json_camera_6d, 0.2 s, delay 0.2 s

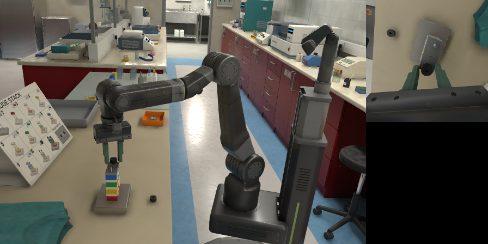R -227 120 1076, -5 93 37, -90 12 -42, 33. Base. Camera 664, 4 -93 -37
{"arm": {"position": [-0.227, 0.120, 1.076], "rotation": [0.436, 0.353, -0.828, -0.899, 0.122, -0.421], "gripper": 0.033}, "base": [0.000, 0.000, 0.000]}

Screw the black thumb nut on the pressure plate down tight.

{"arm": {"position": [-0.227, 0.121, 1.076], "rotation": [0.985, 0.104, -0.138, -0.166, 0.358, -0.919], "gripper": 0.033}, "base": [0.000, 0.000, 0.000]}
